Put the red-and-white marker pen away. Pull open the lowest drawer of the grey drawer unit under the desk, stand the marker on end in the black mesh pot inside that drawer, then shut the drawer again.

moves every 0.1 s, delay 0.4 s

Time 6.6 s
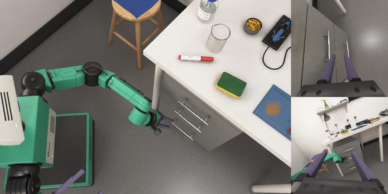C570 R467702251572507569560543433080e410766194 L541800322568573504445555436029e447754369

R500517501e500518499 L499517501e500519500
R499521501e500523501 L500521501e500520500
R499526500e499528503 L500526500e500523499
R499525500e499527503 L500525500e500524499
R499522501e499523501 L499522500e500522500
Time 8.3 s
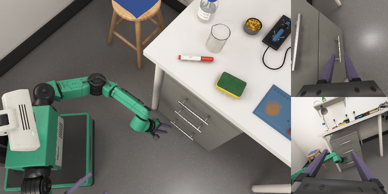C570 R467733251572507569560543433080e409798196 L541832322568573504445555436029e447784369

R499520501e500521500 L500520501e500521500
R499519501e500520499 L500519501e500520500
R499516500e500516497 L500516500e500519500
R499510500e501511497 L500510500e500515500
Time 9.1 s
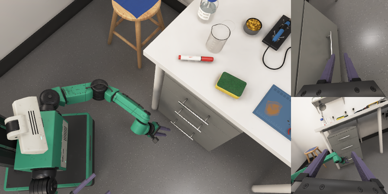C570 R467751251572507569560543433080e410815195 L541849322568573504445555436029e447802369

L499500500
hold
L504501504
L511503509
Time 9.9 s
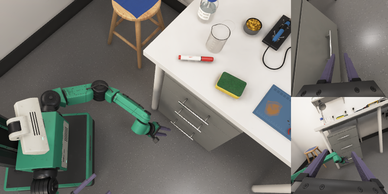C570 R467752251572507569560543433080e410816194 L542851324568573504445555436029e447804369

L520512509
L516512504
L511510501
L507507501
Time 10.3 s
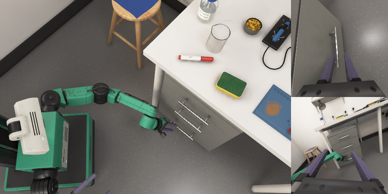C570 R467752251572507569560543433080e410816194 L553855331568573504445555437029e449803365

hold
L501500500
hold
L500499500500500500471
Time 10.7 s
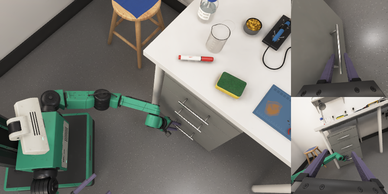C570 R467752251572507569560543432080e410816194 L559860333568573504445555437029e451803356

hold
hold
hold
hold
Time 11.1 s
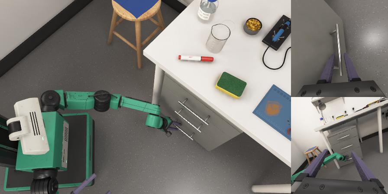C570 R467752251572507569560543433080e410816194 L559860333569573504445556437029e451803354

hold
L498498497
L495497493
L487497485
L480498476499500500500
L471498467498500501500
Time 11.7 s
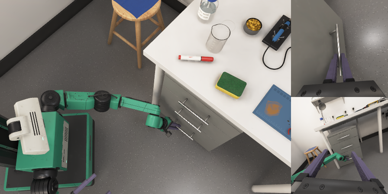C570 R467752251572507569560543433080e410816194 L559861333568573504445555437011e451803354

L468498463498500502500
L466498460497500503500
L466499459497500503500
L465499458
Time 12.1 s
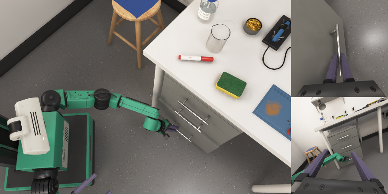C570 R467752251572507569560543433080e410816194 L555861328569572505446556437011e450804358

L465499458497501502500
L464499458496501503500
L464499458e502500487
L464499457497500503500e504495482
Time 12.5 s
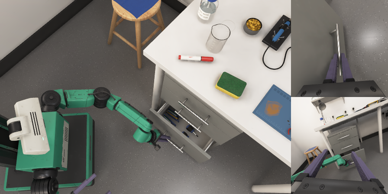C570 R467752251572507569560543433080e410816194 L542861313568574505445554436011e449806360

L464499457e504493480
L464500457497501502500e503495478
L464500457496501502500e503493476
R499499501 L464500457496501503500e502492474
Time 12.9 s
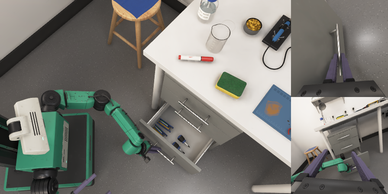C570 R467752251572507569560543433080e410816194 L527861296566575503444552435011e449807356

L464500457e499497471
L466500459497501502500e496502471
L469500463496501502500e495503474
L475500469e494504479
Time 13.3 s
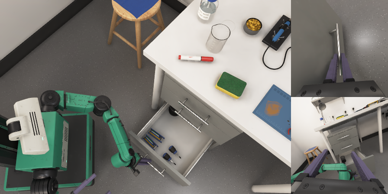C570 R467752251572507569560543433080e410816195 L513861280565576502444550434012e451804346

L480500475497501501500
L487501482
L492501488
L496501493
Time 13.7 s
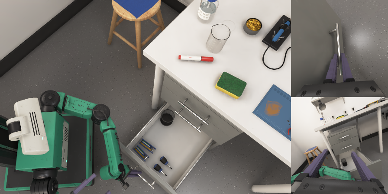C570 R467752251572507569560543433080e410816194 L499861264563578501442547433012e450803335

hold
hold
L498500495496501501500
L497500492495501501500
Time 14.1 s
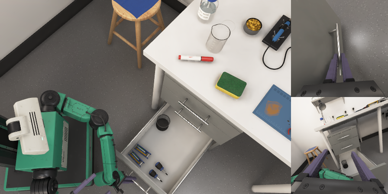C570 R467752251572507569560543433080e410816194 L493861258562578500442546433011e448804329

L494500488496501501500
L491500485
L489499484497501501500
L490499485
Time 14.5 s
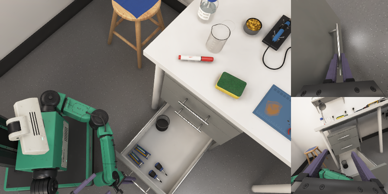C570 R467752251572507569560543433080e410816194 L493861257562579499442545432012e448804329

L493499488
L495499490
hold
hold
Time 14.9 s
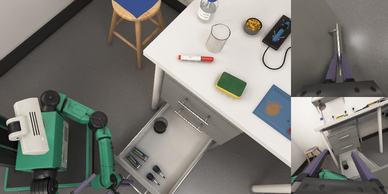C570 R467752251572507569560543433080e410816194 L489861253561580498441543432012e447804326

hold
L500499500500500500500
hold
hold
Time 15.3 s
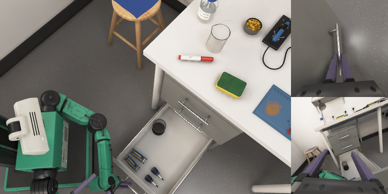C570 R467752251572507569560543433080e410816194 L487861251560580498441543432011e446804324

hold
R499499500
hold
hold
hold
L500499500500500500516
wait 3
R500499501 L499499501500500500506
L497497499499500500500
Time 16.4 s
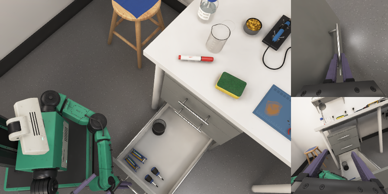C570 R467752251572507569560543433080e410816194 L487861251560580498441543432023e446804324

L494493496498501500506
L492490496
L491489498
L493491499
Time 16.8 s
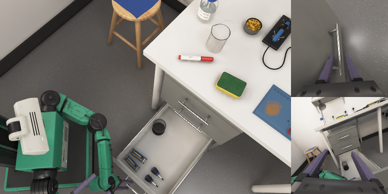C570 R467752251572507569560543433080e410816194 L487861251560580498441543432033e446804324

L497495499
hold
hold
hold
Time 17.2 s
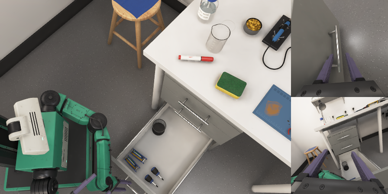C570 R467752251572507569560543433080e410816194 L484857249560580496440541432039e447803324

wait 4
L500499499
R499497501 L500497499
R499493500e500495501 L500493500e500495501
R499489500e500491501 L500489501e500490501
R499485501e500487501 L500485500e500486501
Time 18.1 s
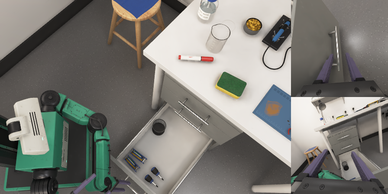C570 R467752251572507569560543433080e410816194 L484856249560580496440542431039e447803324

R500482501e500483500 L500482500e500483500
R500478501e500479500 L499478500e500480500
R499475500e500476499 L499475500e501477501
R499473500e500474498 L500473500e501476501
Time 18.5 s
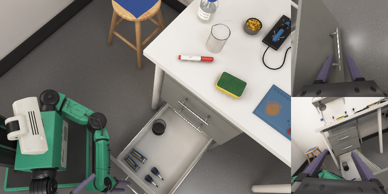C570 R467749251572507569560543433080e410813194 L484853249560580496440541431039e447800324

R499476501e500478499 L500476501e500478501
R499478501e500479500 L500478501e500479501
R500478501e500480500 L500479500e500480500
R500479501e500481501 L500480500e500480500
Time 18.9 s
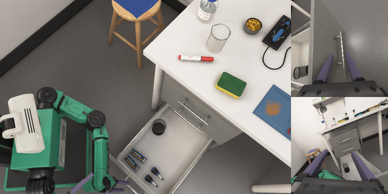C570 R467739251572507569560543433080e410804194 L484843249560580496440541431039e447792324

R499480500e500482501 L499479500e500480500
R499480500e500482501 L499479500e500480500
R499478501e500480500 L500478500e500480500
R499479501e500480500 L500479500e500480500
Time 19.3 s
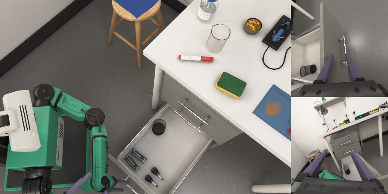C570 R467729251572507569560543433080e410794193 L484834249560580496440541431039e447782324

R499480501e500481500 L500480500e500481500
R500480500e500482500 L499480500e500481500
R500479501e500481500 L499480501e500481501
R499480501e500481501 L500480501e500481501
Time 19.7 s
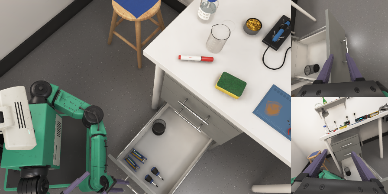C570 R467720251572507569560543433080e410785193 L484825249560580496440541431039e447774324

R499480501e500482501 L500480500e500480500
R499480500e499482501 L500480500e500480500
R499478501e500480500 L499478500e500480500
R499479501e500480500 L499478500e500480500
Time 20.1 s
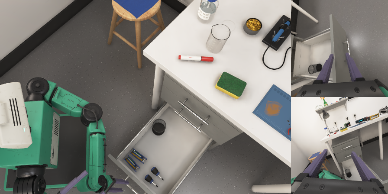C570 R467712251572507569560543433080e410777193 L484817249560580496440541431039e447765324

R499480501e500482501 L500480500e500481500
R499479500e500481501 L500480501e500480501
R499478501e500480500 L499478501e500479501
R499480501e499481501 L499479500e500480500
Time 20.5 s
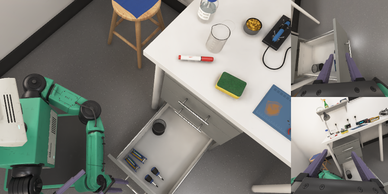C570 R467703251572507569560543433080e410768193 L484808249560580496440541431039e447757324

R500479501e500480500 L500479500e500480500
R500479500e500480500 L500479500e500480500
R499480501e500482501 L500480501e500480500
R499479501e500481501 L499479501e500480500
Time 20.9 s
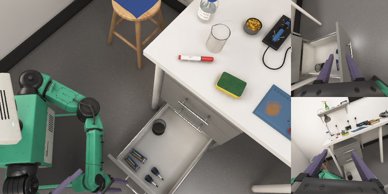C570 R467695251572507569560543433080e410760193 L484799249560580496440541431039e447748324

R499478501e500480500 L499478500e500480500
R499479501e500481500 L500479500e500480500
R499480501e500482501 L500480500e500480500
R499482501e499483502 L500482501e500481500
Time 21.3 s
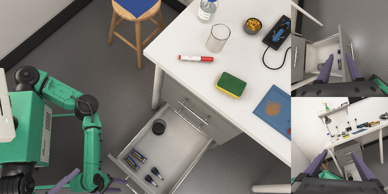C570 R467686251572507569560543433080e410751193 L484791249560580496440542432039e447739324

R499485501e499487504 L499485501e499483500
R499488500e499491503 L499489501e499487500
R499492500e500494502 L500492500e500492500
hold
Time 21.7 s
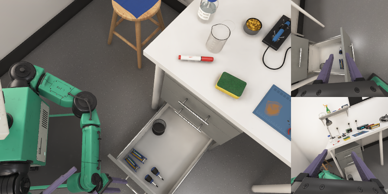C570 R467677251572507569560543433080e410742193 L484782249560580496440541431039e447730324

hold
hold
hold
L501494505497497501500
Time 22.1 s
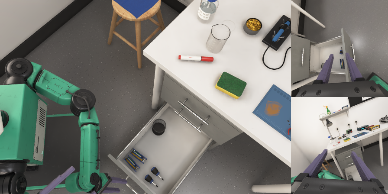C570 R467674251572507569560543433080e410738195 L484778249560580496440541432039e447725324

L504489510494493503500
L510483517490487506500
L516478523486482508500e510491523
L520472528483476509500e510489527
L523467532481472509500e508492528
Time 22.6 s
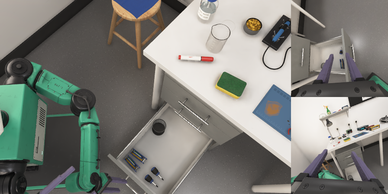C570 R467674251572507569560543433080e410738195 L484777249560580495441540430039e447725325

R499499501 L525466534481470509500
L526466534482470507500
L526466534483469506500
L526465534483468505500
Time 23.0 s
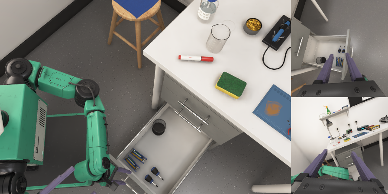C570 R467674251572507569560543433080e410738195 L490768258552585493459518411039e451722334

L526465534483468504500
L525464535484468503500
L525463535484467502500
L524463535484467502500
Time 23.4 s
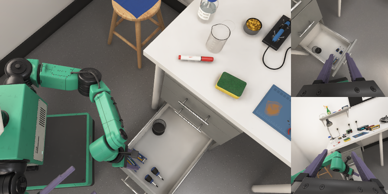C570 R467674251572507569560543433080e410738195 L501754273546589491502489401039e453719345

L523463536484468501500
L521463537484468500500e500483512
L520463538483467500500e499481512
L519463538483468500500
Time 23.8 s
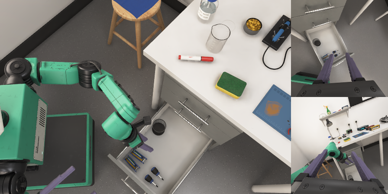C570 R467674251572507569560543433080e410738195 L512739288545589490548466419039e453715351

L517464539483468500500
L516466540482468500500
L515468541482468500500
L513471542482468500500e495481512
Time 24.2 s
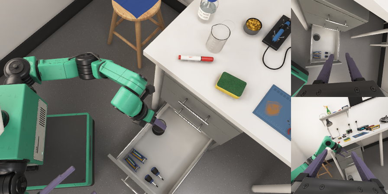C570 R467674251572507569560543433080e410738195 L522723304548587491579452462039e453708357

L511473543482468500500
L510475544482469500500
L509479545482469500500
L508482546482468501500
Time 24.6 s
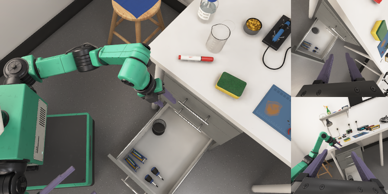C570 R467674251572507569560543433080e410738195 L529709321552585492585450516039e452701360

L508485546481469501500
L507487545481470500500
L505490542483472500500
L503493536486476500500
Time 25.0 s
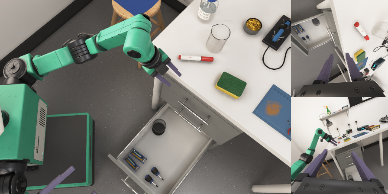C570 R467674251572507569560543433080e410738194 L534698339555584494566462565039e450694365

L503495527490482500500
L502496517494489500500
L500497507497495499500
L499499502
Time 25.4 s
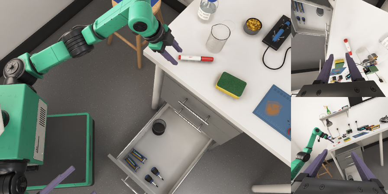C570 R467673251572507569560543433080e410738194 L537693358556583495530486594039e447687368

hold
hold
hold
hold
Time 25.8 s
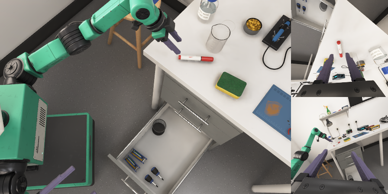C570 R467674251572507569560543433080e410738194 L538692366556582496512497599039e445684369

hold
L498499500
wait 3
L502506500500499501500
L505513500
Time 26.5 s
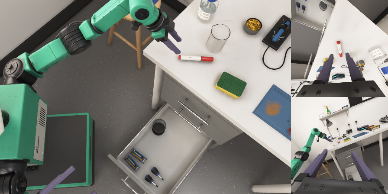C570 R467674251572507569560543433080e410738194 L538692367557582496512497599039e445685369

L508522500500498502500
L511529500499498502500
L511529499499498502500
L509524499
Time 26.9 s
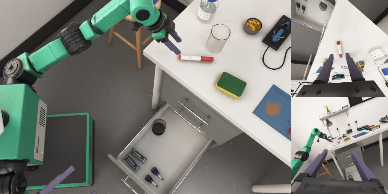C570 R467673251572507569560543433080e410738194 L539694367556583497511497599039e446685369

L505518500500499500500
L503513500
L501508501
L500504501
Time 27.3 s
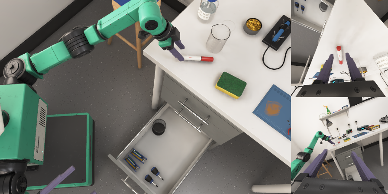C570 R467674251572507569560543433080e410738194 L544705366553585497508498600039e447689368

L500501500
hold
L499499500
L498499501500500500460
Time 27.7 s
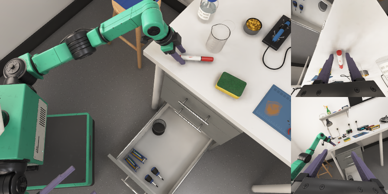C570 R467674251572507569560543433080e410738194 L545711366554584498508498600039e448693368

hold
L499500500
hold
hold
hold
